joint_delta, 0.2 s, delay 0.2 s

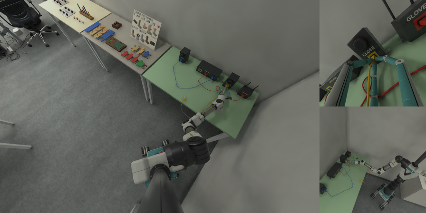R joints 27 12 71 74 45 -27 94, 496 -867 45, 68 -72 -14, -32 -13 -94, 7, tips 0 -3 201, 13 7 200, -5 11 199. Torso joints 398. Base. Camera 45 -24 1099, 38 -11 -92, -28 -96 0

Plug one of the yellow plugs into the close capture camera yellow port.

R500499500501499500500494t500491497i497498500m497495500
